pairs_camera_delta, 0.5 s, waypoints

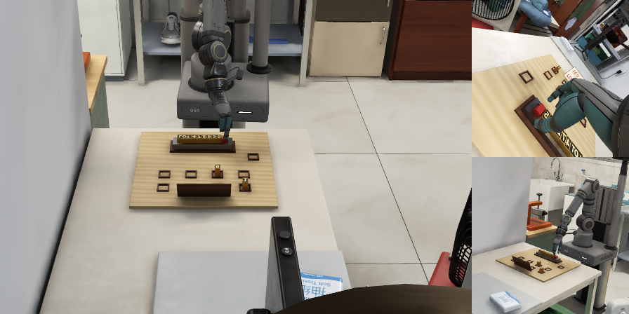R -34 -72 1822, -2 84 55, 20 54 -82, 26, tips 13 12 105, 13 66 105, 5 37 62. Camera 1000, 3 -84 -55

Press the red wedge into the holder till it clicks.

position x=-9 y=-7 z=+9 rotation rx=+0.6 ry=-18.6 rz=-12.7 grip=+1 thumb thumb_x=+0 thumb_y=+1 thumb_z=+0 index index_x=+0 index_y=+0 index_z=+0 middle middle_x=+0 middle_y=+0 middle_z=+0
